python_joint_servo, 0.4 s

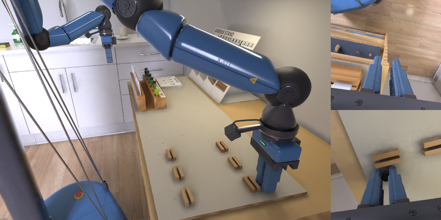R joints 56 40 30 0 -70 -30, 386 -671 22, 0 0 -100, 45 89 0, 15. L joints 9 -3 114 1 -111 -30, 404 265 134, 0 -1 -100, 37 93 -1, 19. Torso joints 778. Base. Camera -3 -861 387, 50 75 -43, 83 -56 -3
right.servo_j([0.980, 0.701, 0.521, 0.002, -1.221, -0.518])
right.gripper.move(0.015)
left.servo_j([0.159, -0.051, 1.988, 0.014, -1.939, -0.529])
left.gripper.move(0.019)
torso.move(0.778)
base.move(0.000, 0.000, 0.000)

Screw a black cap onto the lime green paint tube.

right.servo_j([0.964, 0.594, 0.770, 0.002, -1.364, -0.607])
right.gripper.move(0.000)
left.servo_j([0.161, -0.051, 1.988, 0.015, -1.939, -0.531])
